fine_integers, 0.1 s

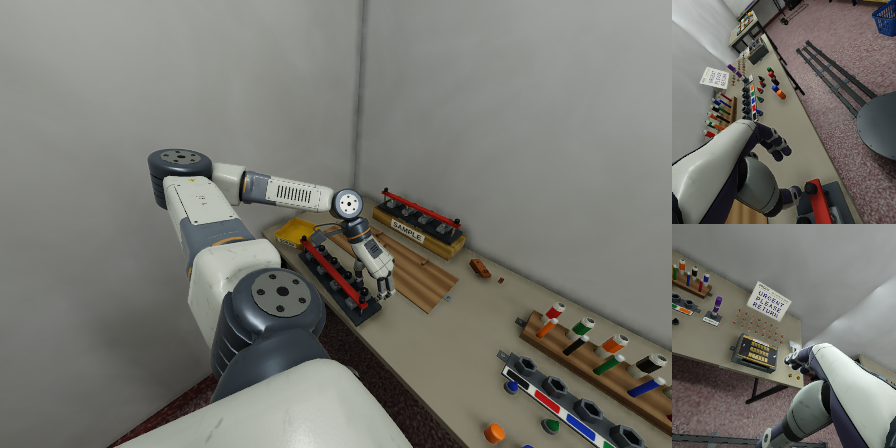R 334 -499 434, 0 0 -100, 100 0 0, 96, tips 15 -12 123, 21 106 124, 4 106 125, -13 107 122, -28 104 102. L 302 373 146, 0 0 -100, -38 92 0, 41, tips 15 -19 125, 23 -75 126, 7 -75 126, -10 -41 66, -21 -39 60. Base. Head 67 36. Camera 85 80 607, 32 74 -59, 92 -40 0
33419,-49902,43403,-22208,-22220,-6,9600,1493,-1203,12306,2112,10565,12424,394,10633,12532,-1255,10668,12163,-2814,10436,10223,30243,37325,14592,-6113,30813,20,4054,1478,-1937,12455,2339,-7488,12592,666,-7493,12563,-1012,-4053,6586,-2143,-3911,5963,0,0,0,11642,6304

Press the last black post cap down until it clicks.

33409,-49913,43367,-22208,-22219,-8,9600,1492,-1200,12307,2112,10562,12425,393,10631,12533,-1256,10666,12164,-2815,10434,10224,30659,38427,18396,-6120,30824,16,5035,1483,-1395,12440,2321,-7959,12588,661,-7917,12553,-1017,-4065,6548,-2118,-3912,5964,6,-3,1,11631,6304
